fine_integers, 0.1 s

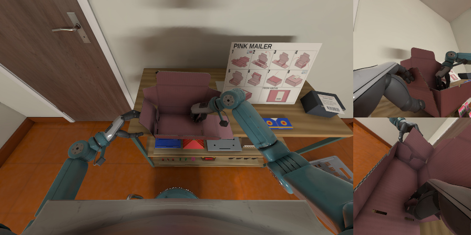R 493 -101 779, 2 0 -100, 39 92 1, 0, tips 15 40 123, 20 52 124, 2 50 124. L 421 153 847, 27 -84 -47, -72 15 -68, 57, tips 15 -10 124, 20 -80 125, 4 -84 125. Base. Head 0 56. Camera 158 1 1299, 56 0 -83, 0 -100 0
49324,-10057,77873,6301,30624,98,0,1486,3951,12332,2011,5169,12405,176,4980,12449,42079,15299,84721,12244,-22269,14886,5670,1504,-1001,12446,2021,-7974,12500,427,-8368,12511,0,0,0,11,9788

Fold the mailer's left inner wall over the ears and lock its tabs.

49122,-10195,76851,6286,30745,-24,0,1916,6857,10861,1953,3319,11430,451,3943,11880,41472,13638,84871,13954,-20780,15018,6033,1514,-1031,12447,2182,-8649,12510,430,-8419,12512,6,-13,0,20,9772
